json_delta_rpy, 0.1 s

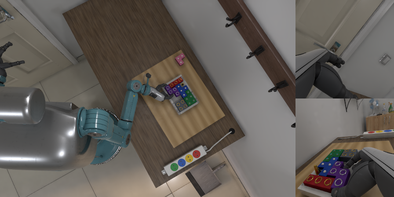R 276 -558 50, 44 -66 -61, -83 -56 0, 34, tips 15 13 124, 15 80 125, 7 45 62. L 401 237 255, 64 -76 -13, -77 -63 -7, 96, tips 15 12 123, 21 -106 124, 4 -106 125. Camera 4 -452 1371, 16 1 -99, 3 -100 -1

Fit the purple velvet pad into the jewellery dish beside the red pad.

{"right": {"position": {"x": 1.3, "y": 0.5, "z": 0.3}, "rotation": {"roll": 0.0, "pitch": 0.0, "yaw": -0.5}, "grip": 0.19}}
